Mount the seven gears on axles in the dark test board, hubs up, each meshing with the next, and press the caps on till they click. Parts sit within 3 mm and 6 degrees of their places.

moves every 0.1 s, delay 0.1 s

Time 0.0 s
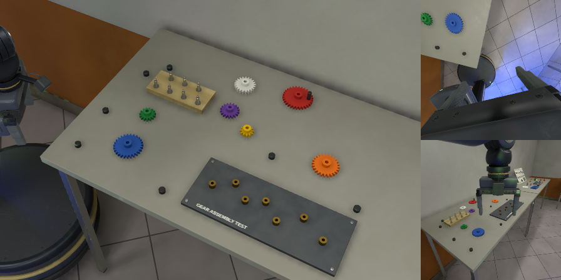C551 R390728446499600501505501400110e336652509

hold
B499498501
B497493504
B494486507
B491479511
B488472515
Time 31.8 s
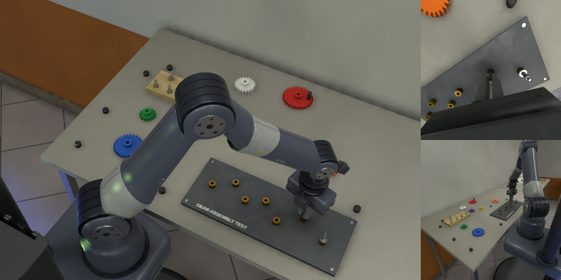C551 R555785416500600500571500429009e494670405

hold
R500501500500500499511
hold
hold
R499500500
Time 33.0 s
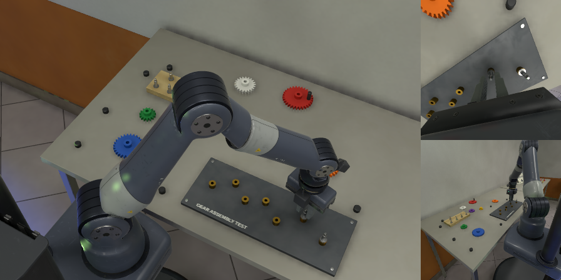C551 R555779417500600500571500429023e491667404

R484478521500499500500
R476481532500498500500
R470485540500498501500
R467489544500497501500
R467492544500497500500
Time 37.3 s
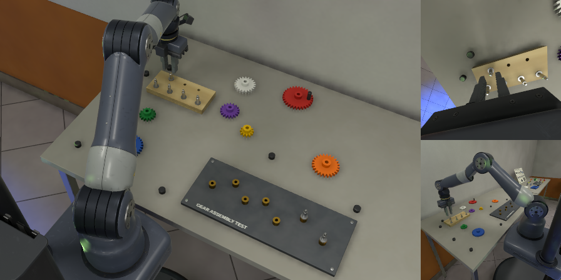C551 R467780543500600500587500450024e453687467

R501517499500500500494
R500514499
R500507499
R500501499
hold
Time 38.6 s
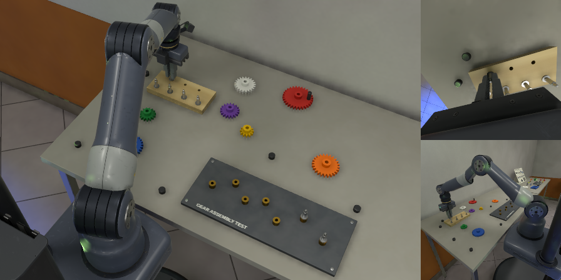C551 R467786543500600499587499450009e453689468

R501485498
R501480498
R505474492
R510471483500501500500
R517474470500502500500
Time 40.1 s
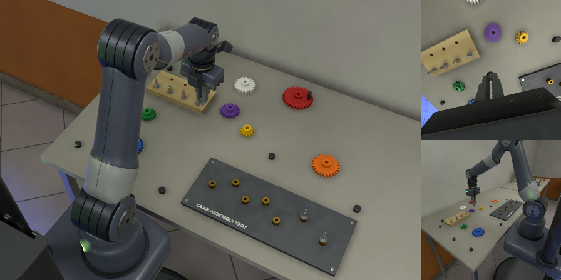C551 R494765493500600500581501441009e460660429

R527501453499503499500
R527502453500503500500
R527502454500503500500
R527502454499503499500
R527503454499502499500
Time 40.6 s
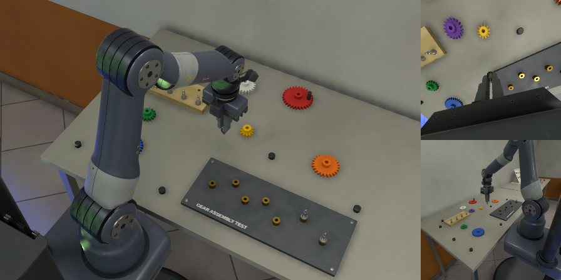C551 R509766467500600501578501437009e462656417

R527504453500502500500
R526505453500503500500
R527507454499503499500
R527508454499503499500
R527509454499503500500
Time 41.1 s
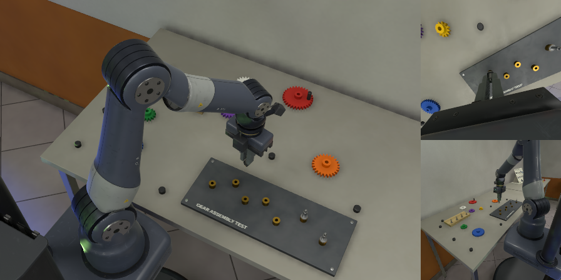C551 R523769442500600501575500433009e467656409

R526510455499503500500
R525512458
R522513462499502499500
R518513471
R513513478500501500500
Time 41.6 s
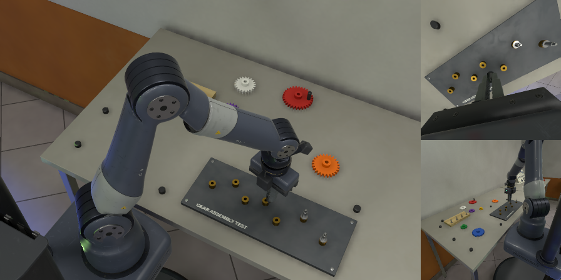C551 R536776418500600500571500430009e476659404

R508511487500501500500
R504509494
R501505498
R500502499
hold
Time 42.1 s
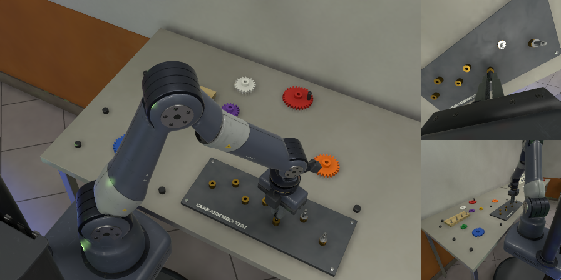C551 R538780414500600500571500429009e480661403

hold
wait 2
R500500501
R499500502
hold
hold
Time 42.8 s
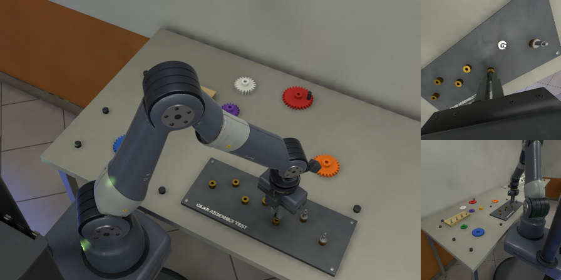C551 R538780414500600500571500429009e480661403

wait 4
R499501499
R499503499
R499504499
R500505499
R500506500
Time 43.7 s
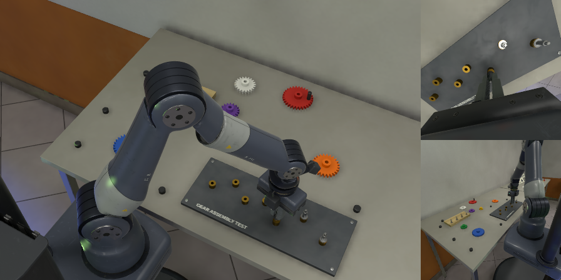C551 R538782414500600500571500429009e481661403

R500508500
R500507500
R500505500
hold
hold
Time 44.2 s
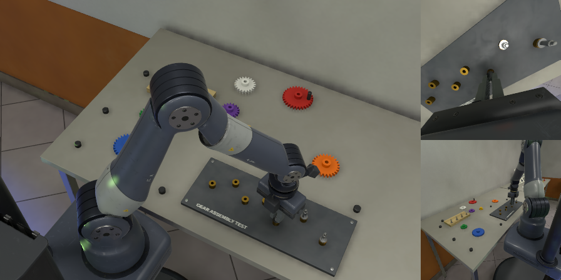C551 R538785414500600500571500429009e483662403

R500501500500500499511
hold
R499501500500500500500
hold
hold
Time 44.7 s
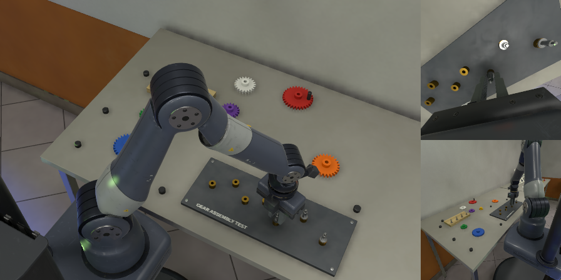C551 R538785414500600500571500429020e483663403

hold
R500495500
R500490500
R500484499
R498480501500500500504
R494479511
R488479523500499500500
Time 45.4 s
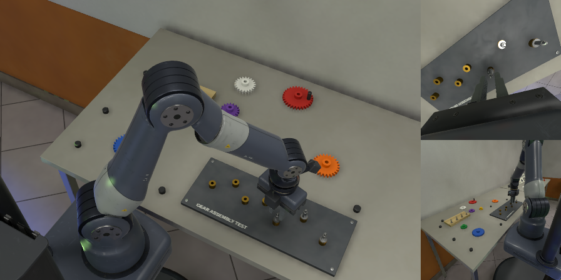C551 R537777416500600500571500429024e477659403

R482483535
R477488543500498500500
R476492547
R476494546501498501500
R476495546501498501500
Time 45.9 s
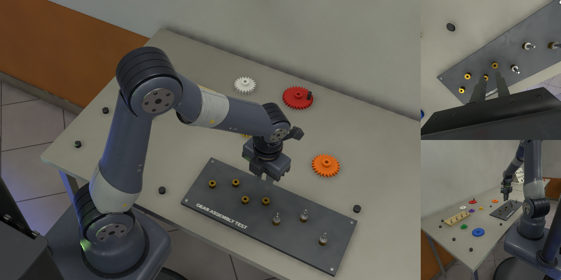C551 R527771436501600499572499431024e468657410

R475496547
R475498548501498500500
R476499547
R476499547500498501500
R476500547500498501500
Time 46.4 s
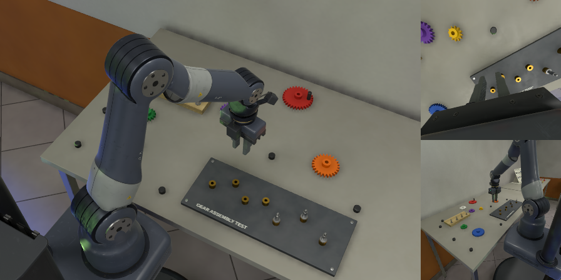C551 R513769465500600499575499434024e465658419

R476501547501498500500
R476502547
R476503546501499500500
R476503546501498501500
R476504547501498501500
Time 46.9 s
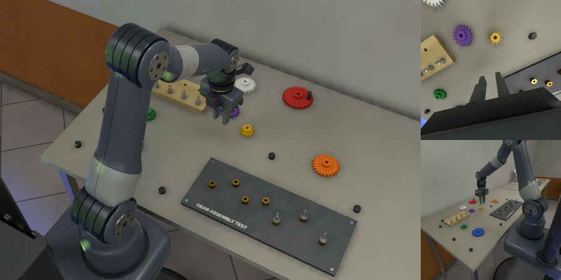C551 R500770490500600500577499436024e463662433

R476506546501498500500
R478508543
R481509537500499500500
R484510530500499501500
R488510523501499501500
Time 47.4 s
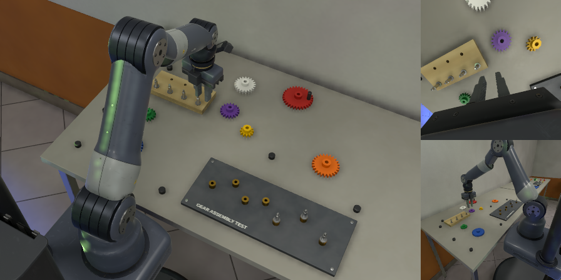C551 R490775511501600499579499438024e462670447

R493509513501499500500
R496508506
R499504502
R500502500
hold
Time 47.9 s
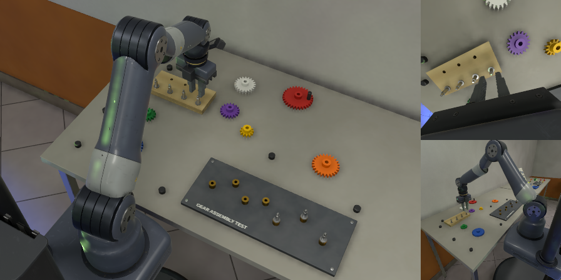C551 R488779517500600500579500439024e461673451

hold
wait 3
R501499498
hold
hold
R500499498
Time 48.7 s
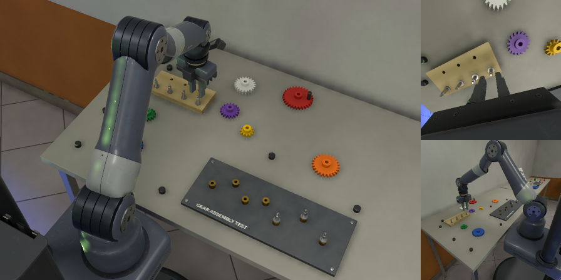C551 R488779516500600500579500439024e462673451

hold
hold
R501503499
R501507499
R501514499
R500517500500500500495
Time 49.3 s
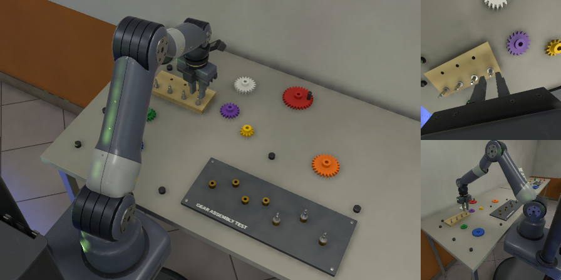C551 R488782516500600500579500439024e462674452

R500514500
R500507499
R500502499
hold
hold
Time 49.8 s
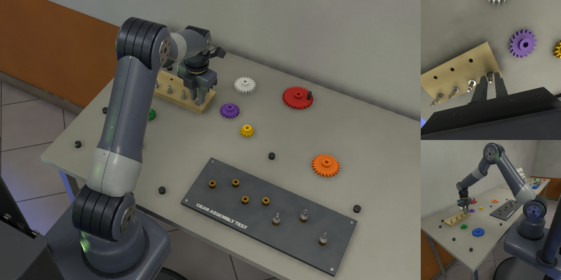C551 R488787517500600500579500439019e463676454

R500499499500500500481
hold
hold
hold
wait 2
R500495499
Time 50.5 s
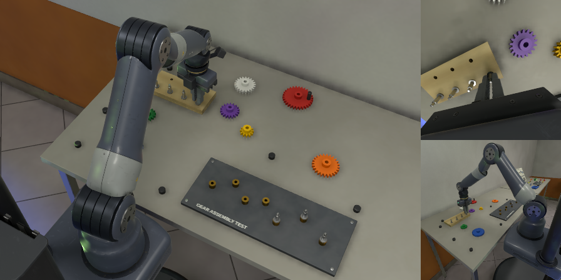C551 R488786516500600499579499439009e463676454

R500491499
R500485499
R501480497
R507478486
R514480474500501500500
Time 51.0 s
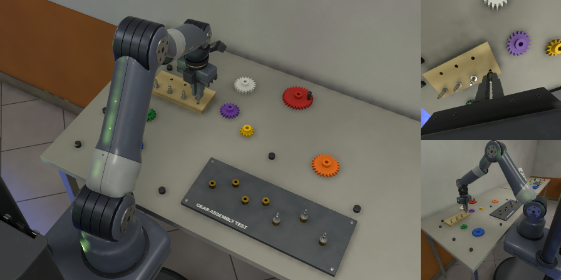C551 R489778514500600500579499439009e462672449

R520483462500502500500
R524488453500502500500
R526492449500502500500
R527494449500502500500
R527496449499502500500
